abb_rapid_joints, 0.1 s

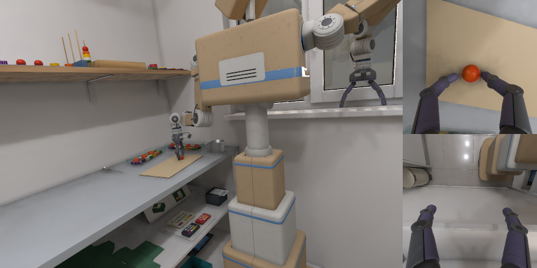R joints -32 128 14 138 -51 5 66, 248 -383 262, 0 0 -100, 0 100 0, 126, tips 0 -74 146, 0 74 147. L joints -14 -7 64 107 66 -101 -106, 7 500 24, 0 0 -100, -92 -40 0, 45, tips 0 31 146, 0 -31 147. Torso joints 692. Base. Camera -914 -373 381, 78 59 -18, 58 -81 -12
T_ROB_R: MoveAbsJ [-31.7,128.3,14.2,138.4,-51.2,5.3,65.9], vmax, fine, tool0;
T_ROB_R: g_MoveTo 126.1;
T_ROB_R: Set_thumb [0.0,-74.4,146.1];
T_ROB_R: Set_index [0.0,73.6,146.7];
T_ROB_L: MoveAbsJ [-14.0,-7.4,63.7,107.1,66.3,-100.6,-105.8], vmax, fine, tool0;
T_ROB_L: g_MoveTo 45.0;
T_ROB_L: Set_thumb [0.0,31.0,146.2];
T_ROB_L: Set_index [0.0,-30.5,146.6];
Set_torso [692.2];
Set_base [0.0,0.0,0.0];

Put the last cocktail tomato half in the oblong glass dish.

T_ROB_L: MoveAbsJ [-14.0,-7.5,63.6,107.0,66.3,-100.3,-105.8], vmax, fine, tool0;
T_ROB_L: g_MoveTo 46.0;
T_ROB_L: Set_thumb [0.0,31.1,146.3];
T_ROB_L: Set_index [0.0,-30.9,146.8];
